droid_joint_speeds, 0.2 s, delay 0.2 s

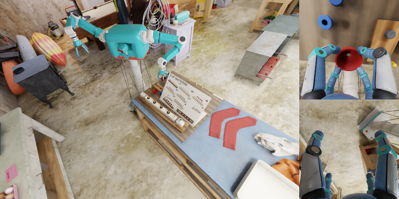R joints -5 127 24 118 131 -84 -54, 309 -374 1237, 1 1 -100, 1 100 1, 126, tips 0 -73 123, 72 0 123, 0 72 123, -72 0 123. L joints -29 76 -1 134 -119 77 54, 200 443 898, 1 0 -100, 95 32 0, 51, tips 0 32 123, 33 0 122, 0 -33 122, -32 0 122. Torso joints 540. Base. Camera 1193 756 1849, -55 -30 -78, -32 94 -14

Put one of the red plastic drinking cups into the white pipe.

[0.02, -0.02, 0.00, 0.01, -0.01, -0.01, 0.01, 0.00, 0.000, 0.000, 0.000, 0.000, 0.000, 0.000, 0.000, 0.000, 0.000, 0.000, 0.000, 0.000, 1.19, -0.02, -0.48, -0.35, 0.37, 0.45, -0.23, 0.69, 0.000, 0.009, 0.005, 0.015, 0.000, 0.007, 0.000, -0.015, 0.007, -0.014, 0.000, 0.007, 0.000, 0.000, 0.000, 0.00]
